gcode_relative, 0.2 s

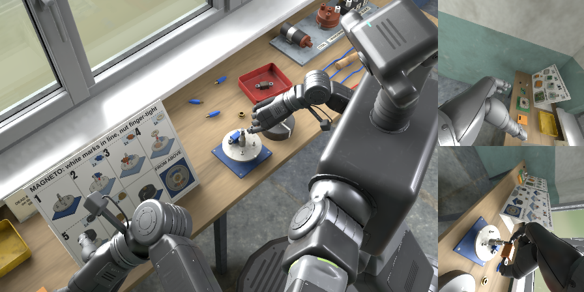R 322 -189 153, 51 -23 -83, 40 92 -1, 39, tips 15 9 124, 15 82 126, 6 45 63, -10 43 56, -22 42 51. L 375 479 462, 76 -1 -65, 11 -98 14, 96, tips 15 12 123, 21 -106 124, 4 -106 125, -13 -107 122, -28 -104 102. Base. Camera -7 601 1237, 30 -50 -81, -87 -49 -2

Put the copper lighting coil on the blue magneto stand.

T1 G91 G1 X9.1 Y20.7 Z-23.1 A0.2 B0.2 C2.9 S24.4
T2 G91 G1 X0.3 Y0.3 Z-0.2
